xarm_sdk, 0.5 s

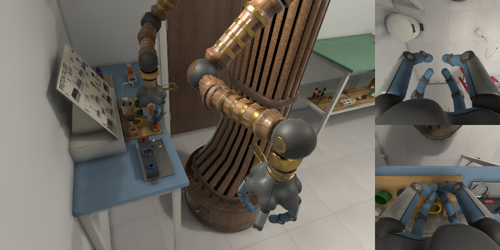R 465 -92 845, 0 0 -100, 83 56 0, 8, tips 0 -13 179, 14 0 179, 0 15 179, -14 0 179. L 415 545 925, -2 -2 -100, -86 -50 2, 40, tips 0 30 179, 30 0 179, 0 -30 179, -30 0 179. Base. Camera 775 732 1514, -40 -66 -63, -86 51 2
right.set_servo_cartesian([464.7, -92.1, 845.4, -179.9, -0.1, 124.1])
right.set_gripper_position(35)
right.move_thumb(0.0, -12.7, 178.8)
right.move_index(13.8, 0.3, 178.6)
right.move_middle(-0.1, 14.9, 178.8)
right.move_ring(-13.8, 0.3, 178.9)
left.set_servo_cartesian([415.3, 545.2, 924.7, 178.8, -0.4, -59.7])
left.set_gripper_position(173)
left.move_thumb(0.0, 29.7, 178.9)
left.move_index(29.6, 0.1, 178.5)
left.move_middle(0.0, -29.6, 178.5)
left.move_ring(-29.7, 0.1, 178.5)
base.move(0.0, 0.0, 0.0)

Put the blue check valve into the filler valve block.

right.set_servo_cartesian([470.5, -80.1, 893.8, -179.9, -0.1, 124.1])
right.set_gripper_position(0)
right.move_thumb(0.0, 1.6, 170.1)
right.move_index(-7.2, 0.3, 165.6)
right.move_middle(-0.1, -8.1, 164.8)
right.move_ring(9.2, 0.3, 164.9)
left.set_servo_cartesian([415.2, 545.0, 924.8, 178.7, -0.4, -59.7])
left.set_gripper_position(175)
left.move_thumb(0.0, 30.0, 179.0)
left.move_index(30.0, 0.0, 178.7)
left.move_middle(0.0, -29.9, 178.7)
left.move_ring(-30.0, 0.0, 178.7)
